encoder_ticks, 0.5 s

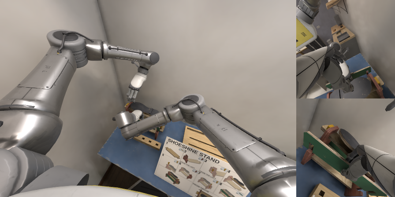R joints 76 -2 -103 90 40 -96 126, 513 170 160, 5 -15 -99, 98 -18 8, 4, tips 17 39 133, 25 59 135, 6 59 135, -10 58 131. L joints 93 45 -91 92 124 -105 -125, 577 203 369, 3 16 -99, 98 -19 0, 83, tips 11 -1 134, 25 -101 135, 6 -101 135, -11 -101 132. Torso joints 924. Base. Camera 137 19 804, 69 14 -71, 20 -98 0
2913,2031,873,3074,2503,953,3484,4,17,39,133,25,59,135,6,59,135,-10,58,131,3107,2561,1015,3094,3461,858,629,83,11,-1,134,25,-101,135,6,-101,135,-11,-101,132,924,0,0,2048

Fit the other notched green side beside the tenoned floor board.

2891,2039,848,3083,2451,964,3524,0,13,59,125,22,45,129,6,56,134,-10,55,130,3107,2561,1015,3095,3461,858,630,83,10,-2,134,25,-101,135,6,-100,135,-11,-101,131,924,0,0,2048
